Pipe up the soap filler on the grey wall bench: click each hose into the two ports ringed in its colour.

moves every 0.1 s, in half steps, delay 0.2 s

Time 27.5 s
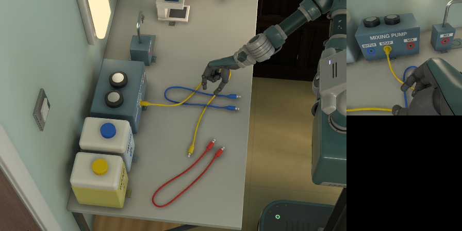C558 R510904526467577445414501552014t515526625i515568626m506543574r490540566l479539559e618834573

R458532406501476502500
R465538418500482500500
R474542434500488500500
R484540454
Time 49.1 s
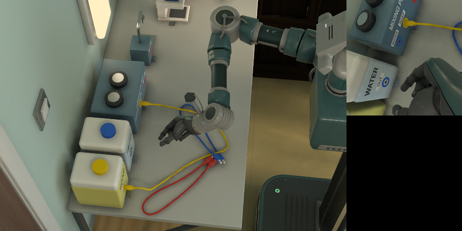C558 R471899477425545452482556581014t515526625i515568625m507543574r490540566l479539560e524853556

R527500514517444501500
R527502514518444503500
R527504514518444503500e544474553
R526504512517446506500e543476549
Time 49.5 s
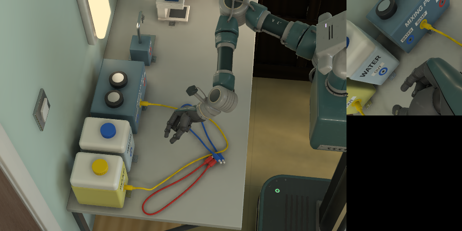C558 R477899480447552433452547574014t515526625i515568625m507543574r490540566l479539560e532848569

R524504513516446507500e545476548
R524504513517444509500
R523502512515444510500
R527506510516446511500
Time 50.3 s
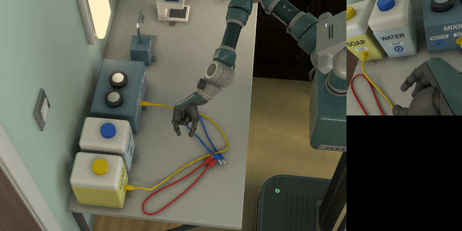C558 R489902486496565425407525526014t515526625i515568625m507543574r490540566l479539560e548839586

R530506508510446517500e505436485
R532508507507444519500
R530510508505448520500
R525508506504458514500e487440459
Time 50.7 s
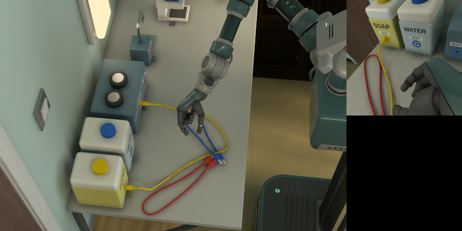C558 R495904488517571432401514491014t515526625i515568625m507543574r490540566l479539560e551829586

R521508504503470510500
R523510503501474506500
R520510502501478506500e499510503
R521514499501478506500e500514507
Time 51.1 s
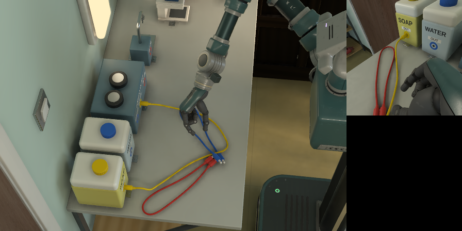C558 R500906490527575439407505465014t515526625i515568625m507543574r490540566l479539560e549817579

R529524499501476509500e496524509
R533534497500480507500e492526507
R526536494500490504500e490532506
R515528491e491528505
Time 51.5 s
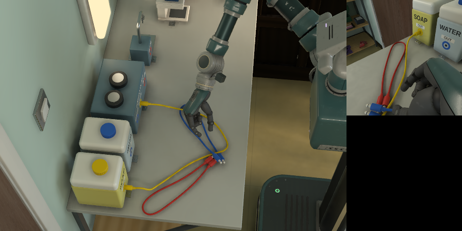C558 R505910491533576444413501450014t515526625i515568625m507543574r490540566l479539560e548820580

R508514493e495518503
R504506495500500500500e497506499
hold
hold
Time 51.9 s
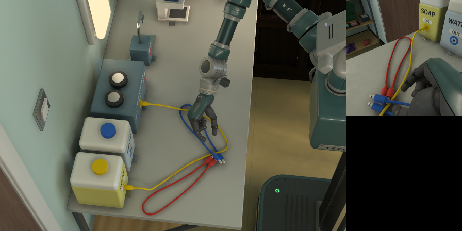C558 R508914490533577445414500448014t515526625i515568625m507543574r490540566l479539560e547825581

R510512473500496500500t500502500i500499500
R518528448500494500500t500504499i500497499
R522540436500494500500t501511498i501490498m500501499r500500498l500501498
R521540441501496502500t500501500i500499500m499501501r500499500l500501500
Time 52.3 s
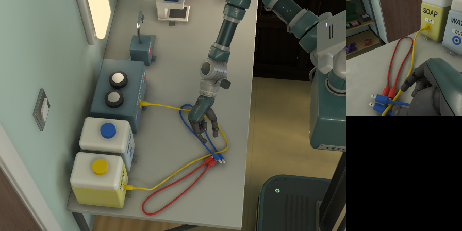C558 R509916487534576445415500447013t515527625i515567625m507543574r490540566l479539560e546825581

R515538463t501507498i501494499m500500499r500500499l500500499
R510534482t499495501i499504501m500500501r500500501l500500501
R502526496
R502520499l500500501
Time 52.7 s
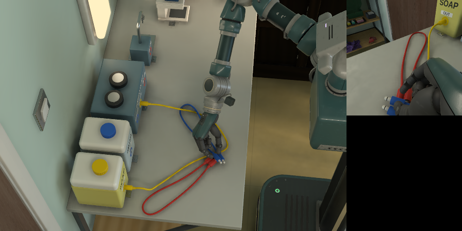C558 R512924477535577447417500445003t516534623i516562624m506543573r490540565l479539559e540837578

R502510499500500500500
R503508498t498498500
R502506496t497497500
Rt496496501
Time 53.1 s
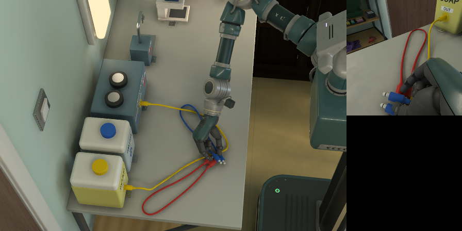C558 R513927477535577446417500445009t517531624i515565625m507544574r490540566l478539560e539841578

Rt495496501
Rt494496501
Rt496502500i500496500
R502504496t496503500
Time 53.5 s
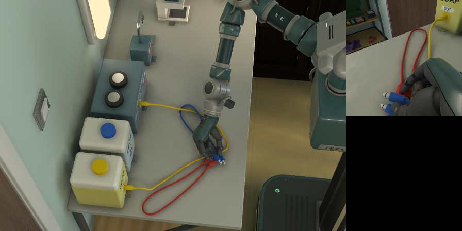C558 R513927477536576446417500445009t518530624i515565625m507544574r490540566l478539560e539841578

hold
R503502493t497502500i501496500
Rt497498500i500498499
Rt498503499i501493498m500500499r500500499l501500499
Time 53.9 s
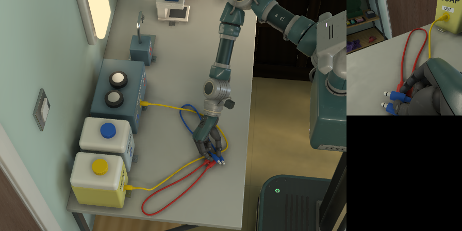C558 R512927477536576446417500445004t518534624i515562625m507544574r490540566l478539560e539841578

Rt500509497i502489496m500500497r500500497l501500497
Rt500511496i502488496
Rt500511496m500500497r500500497l501500497
R502500499t500507498i501493498m500500497r500500497l500500498
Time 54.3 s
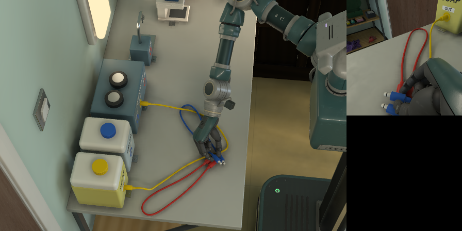C558 R513927476536577446417500445002t517534623i516560625m507544572r490540564l479539558e539842578

Rt499503500i500496499m500500497l500500498
R502496499t500504499i501495498m500500497r500500497l500500498
R498480501502506499500t500508498i501491497m500500497r500500497l500501498
R493462504502514499500t500509497m500500497l500501498
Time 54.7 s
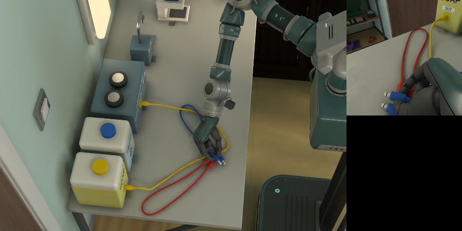C558 R513927477535577446417500445003t517534624i516561625m507544569r490540561l479540555e539842578

R488456507504530495500t500510497m500500497r500501498l500501498e532500534
R487464513507544491500m500500497l500501498e545544548
R490476518506554487500r500501499e548564553
R485480518504558488500t501509497i501490497m500501498r499501499e535564535
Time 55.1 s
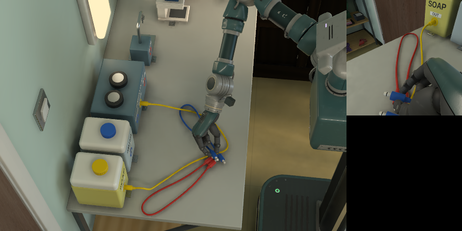C558 R510920478529577443410503457002t517534623i516560625m507544565r490540558l478541553e542839581

R481482516504558488500l500501499
R483490515504558488500t502511497i502489497r500501499
R483488515503560489500t501511497r500501499
R484492516502560487500r500502499
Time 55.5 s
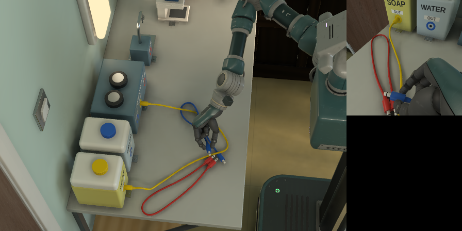C558 R506916481513577438401512495003t517535623i516560625m507545563r490541557l478542551e549851588

R483492515499558487500e481512484
R483494515499558487500t501509497i501490497e474508476
R483496515497558488500e472508473
R481496516497560488500t501510496i501489496e467498473
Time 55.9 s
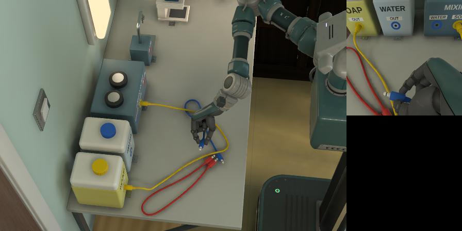C558 R502914485494577436409521535003t517535624i516560625m507545563r490543556l478542551e547856587

R481496516495560487500t501509497i502490497e467496468
R481494516493558488500t501511496i502489496e472502468
R481496516492558491500t501510497i501491497e475512470
R480498517492558491500e476512472
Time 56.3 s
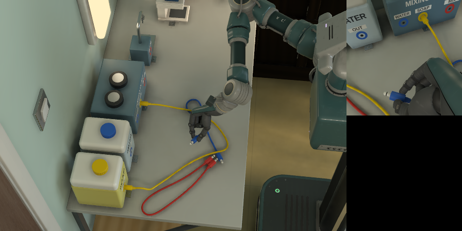C558 R497914488475576441432530567003t518535623i516560625m507545563r490543556l478542551e541856581

R477500516490558492500
R475500517489558493500
R474500518489558493500
R473500521488558496500
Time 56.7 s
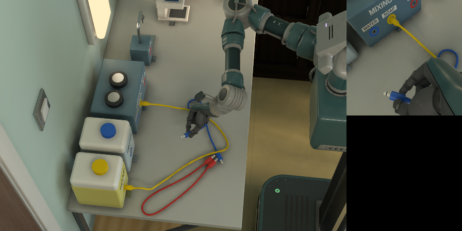C558 R492913493457575449465538586003t518535623i516560625m507545563r490543556l478542551e536858575

R467502522487558498500
R459504529487556498500
R441506538490542499500
R426512547495526499500
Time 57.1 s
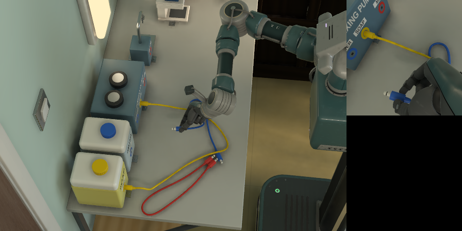C558 R485914498442573463503547588003t518535623i516560625m507545563r490543556l478542551e533862570

R421516547498512501500
R428518539t501512496i502488496
R440518524t501515495i502486495
R454516513t501517494i503483494
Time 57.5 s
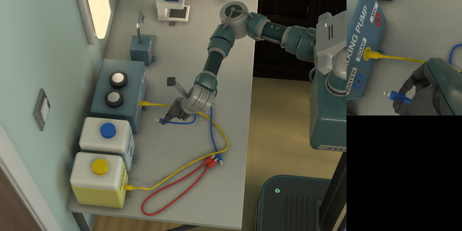C558 R470917507437572471518550585003t518535623i516560625m507545563r490543556l478542551e533864570

R476510503t502520492i504481492
R493502500t501512496i502488496
Rt501508497i501491497
hold
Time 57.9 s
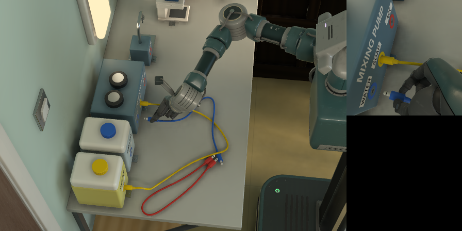C558 R462920510437572471517550585002t518535623i517560625m507545563r490543556l478542551e533864569

hold
Ri501491497
R495502499
R482506501501496502500
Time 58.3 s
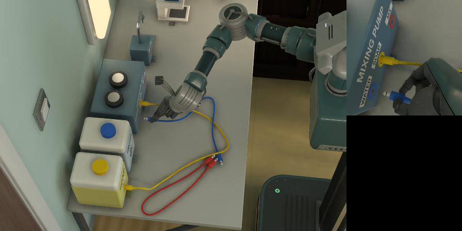C558 R462919510437572471517550585003t518534623i516560625m507545563r490543556l478542551e533864569

R475506501502494503500
R475504501
R481500500
R487496501499498498500
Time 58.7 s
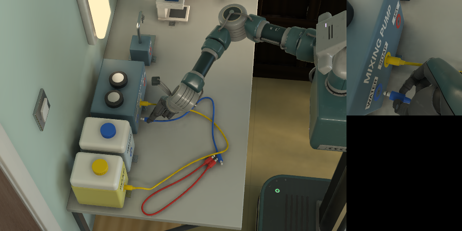C558 R459920510437571470515549586003t518535623i516560625m507545563r490543556l478542551e532865568

R489494502498498497500
R490494503500498496500
R493496500500498496500
Rt502512496i502488496
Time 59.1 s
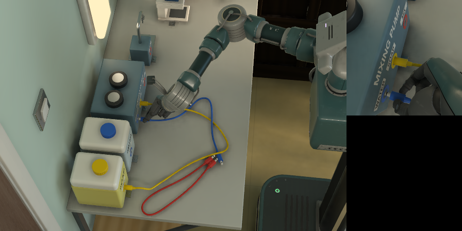C558 R456920511438572469514550586003t518535623i516560625m507545563r490543556l478542551e532864568

Rt502515495i502486495
Rt503517494i503483493
Rt503519493i503481492
Rt504525489i505475488
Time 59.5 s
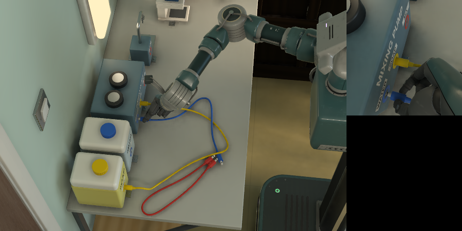C558 R455920511440573468515549586002t517535623i516560625m507545563r490543556l478542551e532864567

R495498499t505530485i506470485
R492496498t505531485i506469485
R489496497t505531485i507469484
R487496498
